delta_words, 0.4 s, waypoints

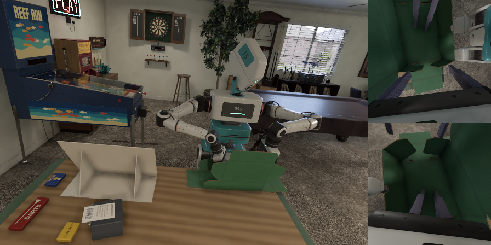R 319 700 943, 48 86 -18, -35 0 -94, 30. L 484 618 942, 0 98 19, -3 -19 98, 126. Base. Camera 1548, 3 38 92, 100 -9 0

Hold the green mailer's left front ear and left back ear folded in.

R down 11 away 1 tipaway 1 L down 12 away 6 tipnear 9 B500500500
